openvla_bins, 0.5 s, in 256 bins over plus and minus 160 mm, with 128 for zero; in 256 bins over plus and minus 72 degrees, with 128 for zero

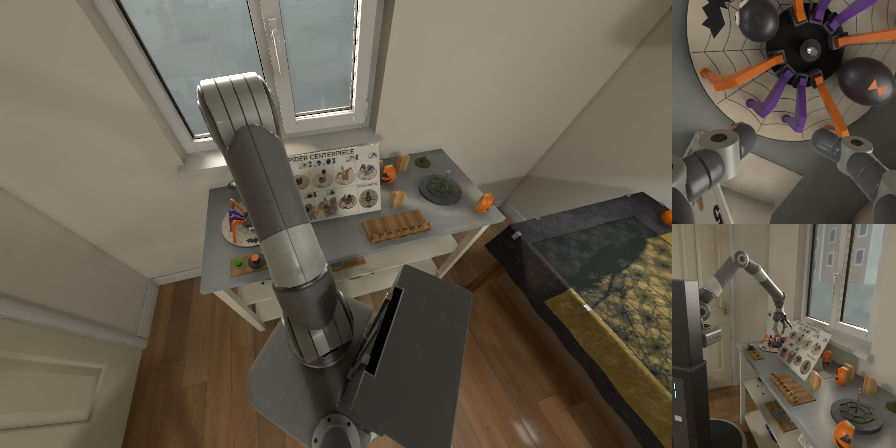R -312 -109 941, -7 53 84, -68 -65 35, 43, tips 0 -34 176, 30 125 156, 0 32 178, -30 125 157. Base. Head -63 53. Camera 829, 0 -60 -80

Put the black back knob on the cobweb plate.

123 214 86 126 98 78 73 128 128 128 128 128 128 128 128 128 128 128 128 128 128 128 128 128
